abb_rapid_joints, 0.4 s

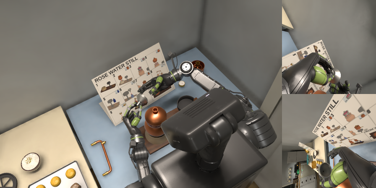R joints 36 29 -28 77 105 -68 55, 523 -72 263, -33 94 9, 71 31 -64, 76, tips 15 1 124, 24 92 126, 7 92 125, -10 40 66, -21 39 59. L joints -7 -3 -19 100 -16 12 112, 480 0 250, 49 -81 33, -86 -52 0, 4, tips 16 -36 124, 24 -58 126, 6 -53 125, -10 -43 56, -22 -41 51. Torso joints 468. Base. Camera -158 243 1274, 54 -23 -81, -49 -87 -9
T_ROB_R: MoveAbsJ [36.2,29.0,-28.4,77.1,104.9,-67.9,55.1], vmax, fine, tool0;
T_ROB_R: g_MoveTo 75.8;
T_ROB_R: Set_thumb [15.1,1.2,124.2];
T_ROB_R: Set_index [23.9,91.9,125.7];
T_ROB_R: Set_middle [6.6,92.0,125.3];
T_ROB_R: Set_ring [-9.9,40.3,66.0];
T_ROB_R: Set_little [-21.0,39.1,59.4];
T_ROB_L: MoveAbsJ [-7.2,-3.5,-19.1,99.9,-16.0,11.6,112.4], vmax, fine, tool0;
T_ROB_L: g_MoveTo 4.4;
T_ROB_L: Set_thumb [15.8,-36.1,124.3];
T_ROB_L: Set_index [23.7,-58.0,125.6];
T_ROB_L: Set_middle [6.5,-53.0,124.6];
T_ROB_L: Set_ring [-10.1,-43.0,55.8];
T_ROB_L: Set_little [-21.9,-41.5,50.7];
Set_torso [468.2];
Set_base [0.0,0.0,0.0];

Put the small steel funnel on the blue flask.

T_ROB_R: MoveAbsJ [35.6,28.8,-28.2,77.4,105.2,-67.7,55.6], vmax, fine, tool0;
T_ROB_R: Set_thumb [15.2,1.3,124.2];
T_ROB_R: Set_index [23.9,91.9,125.6];
T_ROB_R: Set_middle [6.5,92.2,125.3];
T_ROB_R: Set_ring [-10.0,40.3,65.7];
T_ROB_R: Set_little [-20.7,39.2,59.5];
T_ROB_L: MoveAbsJ [-7.1,-3.4,-19.2,99.8,-15.9,11.6,112.5], vmax, fine, tool0;
T_ROB_L: g_MoveTo 0.0;
T_ROB_L: Set_thumb [18.7,-44.6,121.4];
T_ROB_L: Set_index [22.0,-49.6,122.6];
T_ROB_L: Set_middle [6.5,-53.3,124.8];
T_ROB_L: Set_ring [-10.2,-43.2,55.7];
T_ROB_L: Set_little [-21.5,-41.5,50.7];
